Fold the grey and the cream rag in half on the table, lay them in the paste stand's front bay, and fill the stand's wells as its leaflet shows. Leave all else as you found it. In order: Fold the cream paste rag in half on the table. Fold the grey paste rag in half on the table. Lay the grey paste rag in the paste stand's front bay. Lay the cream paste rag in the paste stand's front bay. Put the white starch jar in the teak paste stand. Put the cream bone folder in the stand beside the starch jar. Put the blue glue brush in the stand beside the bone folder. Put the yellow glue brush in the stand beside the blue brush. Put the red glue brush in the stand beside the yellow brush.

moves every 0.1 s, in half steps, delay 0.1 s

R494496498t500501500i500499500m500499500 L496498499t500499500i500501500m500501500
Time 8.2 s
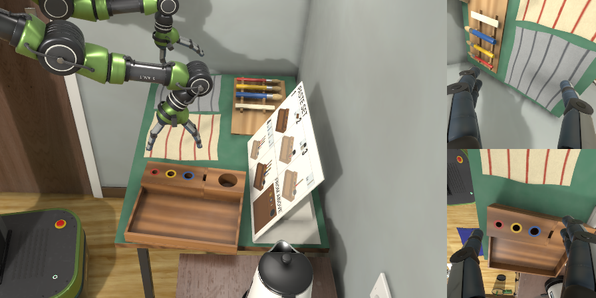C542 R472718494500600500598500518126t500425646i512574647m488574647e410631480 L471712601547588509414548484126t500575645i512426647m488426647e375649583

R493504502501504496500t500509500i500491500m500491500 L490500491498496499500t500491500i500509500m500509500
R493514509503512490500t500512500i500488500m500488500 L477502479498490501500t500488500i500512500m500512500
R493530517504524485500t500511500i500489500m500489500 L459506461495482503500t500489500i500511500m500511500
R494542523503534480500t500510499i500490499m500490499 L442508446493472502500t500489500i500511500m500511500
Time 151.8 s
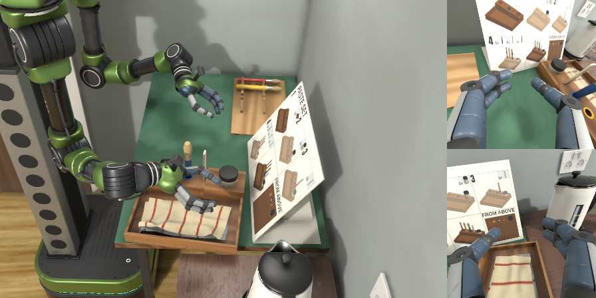C542 R501707436593531483482500402069t500456645i512542647m488543646e395724490 L501716533572545447448484416031t500525645i512476647m488477647e394724598

L596502616518482540500
L594502616518482540500
L594500616518482540500
L592500617520482541500
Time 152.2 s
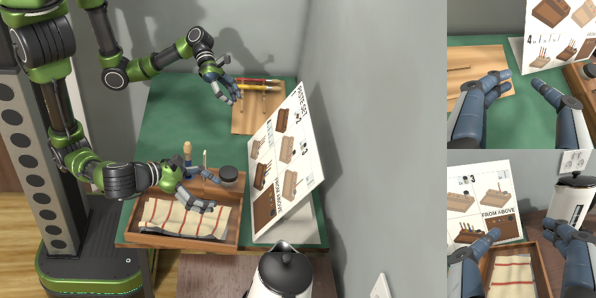C542 R501707436593531483482500402069t500456645i512542647m488543646e395724490 L517717552564565459460482410031t500525645i512476647m488477647e414723596

L592502617520482541500
L589504619519482543500
L589506619519482543500
L587506618521484543500
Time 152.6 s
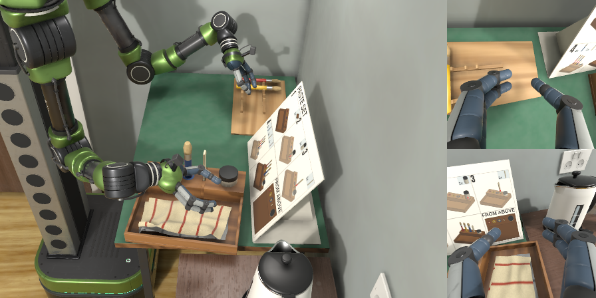C542 R501707436593531483482500402069t500456645i512542647m488543646e395724490 L532718571551581471473484405031t500525645i512476647m488477647e436716600

L584510617521484543500
L576512615521486543500
L568518613521488545500
L561524608521490545500
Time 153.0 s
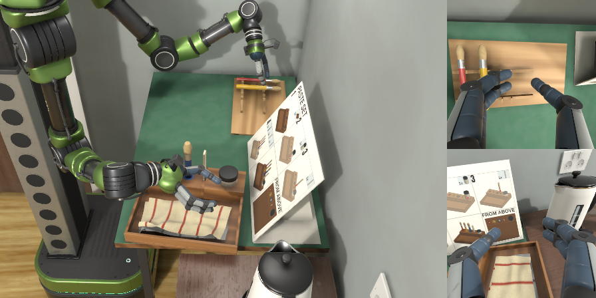C542 R501707436593531483482500402069t500456645i512542647m488543646e395724490 L548721593528595486486490401031t500525645i512476647m488477647e456704606

L551530599521492543500
L533540574516496532500
L516548546511498520500
L504540522
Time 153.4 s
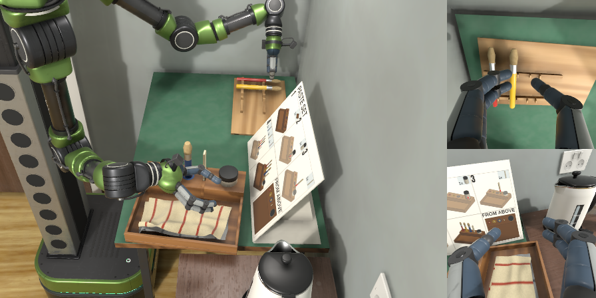C542 R501707436593532483482500402069t500456645i512542647m488543646e395724490 L556726609504600497492498400031t500525645i512476647m488477647e472688612

hold
hold
hold
hold
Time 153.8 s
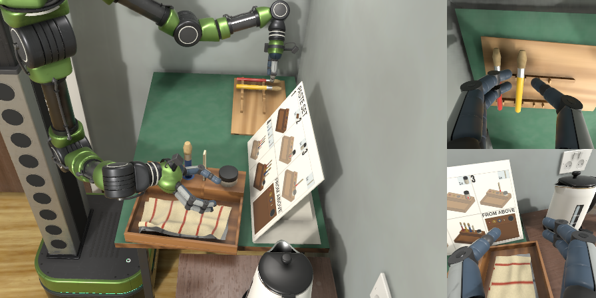C542 R501707436593531483482500402069t500456645i512542647m488543646e395724490 L557731612500600500493500400031t500525645i512476647m488477647e474685612

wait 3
L498498499
L501498498
hold
hold
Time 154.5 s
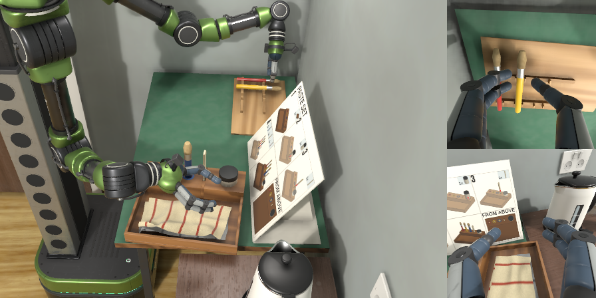C542 R501707436593531483482500402069t500456645i512542647m488543646e395724490 L557731612500600500493500400031t500525645i512476647m488477647e474685612

hold
hold
L495518503
L497538503500498500500
L496554505
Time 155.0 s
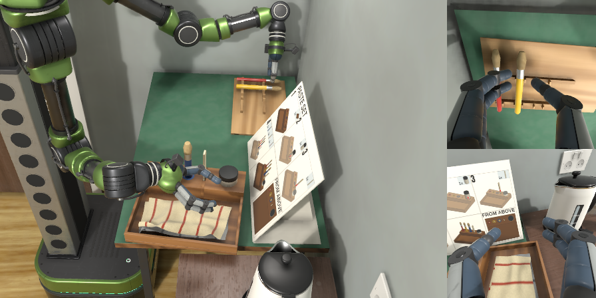C542 R501707436593531483482500402069t500456645i512542647m488543646e395724490 L557733612500600500493500400031t500525645i512476647m488477647e474685612

L497556503
L498550501
L498542499500500500500
L498528499
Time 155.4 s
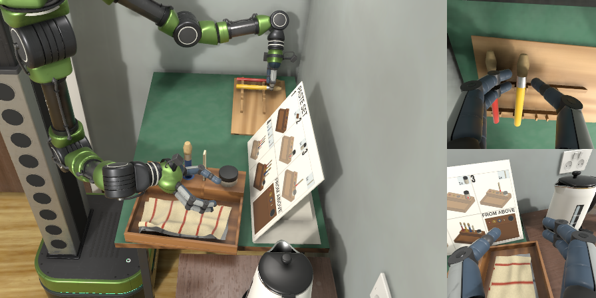C542 R501707436593531483482500402069t500456645i512542647m488543646e395724490 L557741612500600500494500400031t500525645i512476647m488477647e474685612

hold
hold
Lt500497500i500504500m500504500
Lt500496500i500505500m500505500
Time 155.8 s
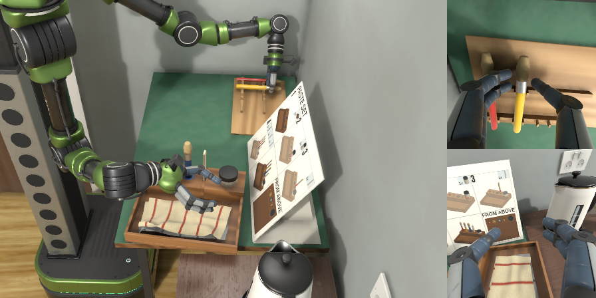C542 R501707436593531483482500402069t500456645i512542647m488543646e395724490 L557745612500600500494500400031t500525645i512476647m488477647e474685613

Lt500496500i500505500m500505500
Lt500496500i500505500m500505500
Lt500496500i500505500m500505500
Lt500496500i500505500m500505500
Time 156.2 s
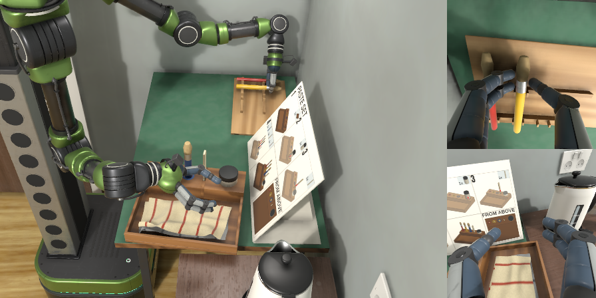C542 R501707436593531483482500402069t500456645i512542647m488543646e395724490 L557745612500600500494500400021t500520645i512482647m488482647e474685613

Lt500496500i500505500m500505500
Lt500501500i500501500m500502500
Lt500493498i500506498m500506498
Lt500485494i500512495m500512495
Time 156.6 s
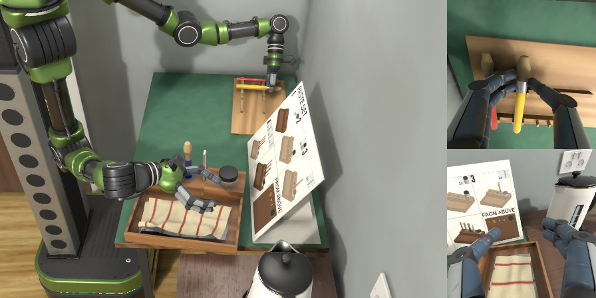C542 R501707436593531483482500402069t500456645i512542647m488543646e395724490 L557745612500600500494500400017t500519646i512485647m488485647e474685613

Lt500478490i500516493m500516493
Lt500480490
Lt500480491i500517493m500517493
hold
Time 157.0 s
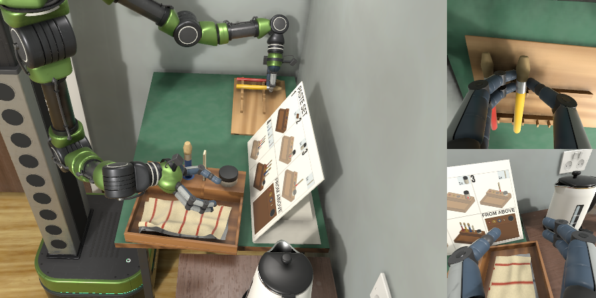C542 R501707436593531483482500402069t500456645i512542647m488543646e395724490 L557745612500600500494500400013t500515644i512485647m488486647e474685613

Lt500481492
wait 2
L496474499
L493450494499500498500
L482430474494504490500
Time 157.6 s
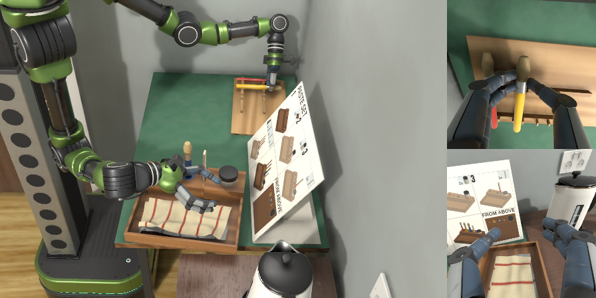C542 R501707436593531483482500402069t500456645i512542647m488543646e395724490 L557743612500600500494500400013t500516644i512485646m488486647e474685612

L468422452491508481500
L452424426485512471500
L439426408483516466500
L427432397482518462500
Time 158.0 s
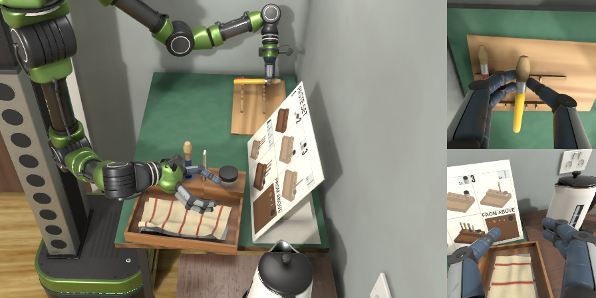C542 R501707436593531483482500402069t500456645i512542647m488543646e395724490 L554732606509600496490497401013t500516644i512485646m488486647e467694610

L423436391480518461500
L419442390480518461500
L417446388480516461500
L417450388482516462500
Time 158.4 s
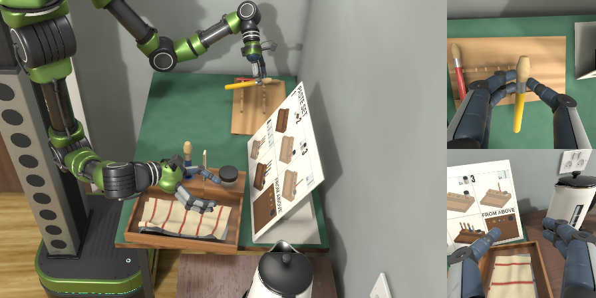C542 R501707436593531483482500402069t500456645i512542647m488543646e395724490 L542721587532593483478489403013t500516644i512485646m488486647e453707604

L415454387482516462500
L415456389481518464500
L415458389479518463500
L414460391479516463500
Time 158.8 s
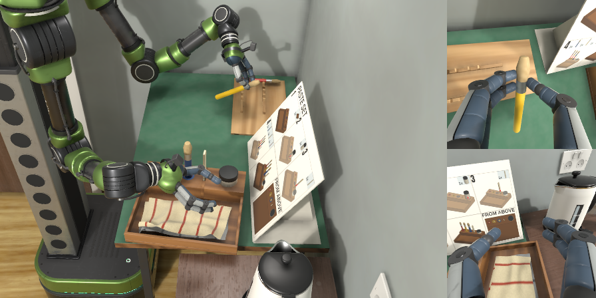C542 R501707436593531483482500402069t500456645i512542647m488543646e395724490 L529713568548582470467486407013t500516644i512485646m488486647e437716599

L412462390479516463500
L412464390481516464500
L412466390481516464500
L412468390481516465500
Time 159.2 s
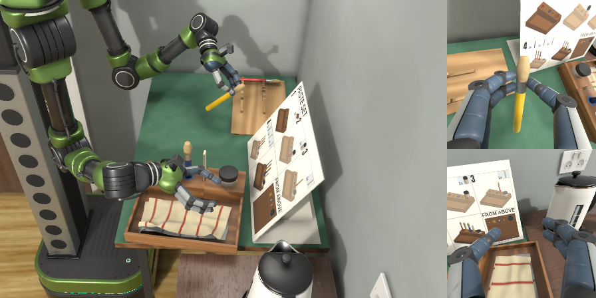C542 R501707436593531483482500402069t500456645i512542647m488543646e395724490 L517708552560569459457484411013t500516644i512485646m488486647e421721596

L412470390481518465500
L410472390481518465500
L410472390481518464500
L410476390481516464500
